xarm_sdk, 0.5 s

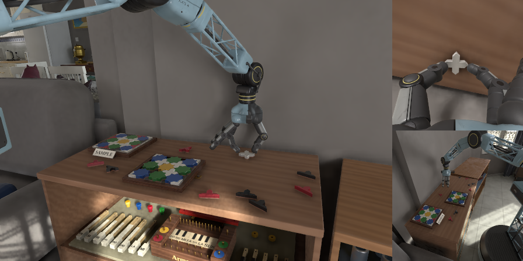R 676 -628 39, 0 0 -100, 12 99 0, 41, tips 0 -33 176, 30 124 157, 0 31 178, -30 125 157. Base. Camera -278 -477 422, 95 4 -31, 3 -100 -4
arm.set_servo_cartesian([675.9, -628.1, 38.7, 179.9, 0.2, 173.1])
arm.set_gripper_position(228)
arm.move_thumb(0.0, -33.0, 175.8)
arm.move_index(30.3, 124.5, 157.1)
arm.move_middle(0.0, 31.1, 178.1)
arm.move_ring(-30.3, 124.6, 156.9)
base.move(0.0, 0.0, 0.0)

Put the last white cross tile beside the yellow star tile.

arm.set_servo_cartesian([676.0, -628.2, 34.2, 180.0, 0.4, 173.1])
arm.set_gripper_position(109)
arm.move_thumb(0.0, -23.6, 174.2)
arm.move_index(30.3, 118.5, 162.1)
arm.move_middle(0.0, 18.1, 175.5)
arm.move_ring(-30.3, 117.6, 162.9)
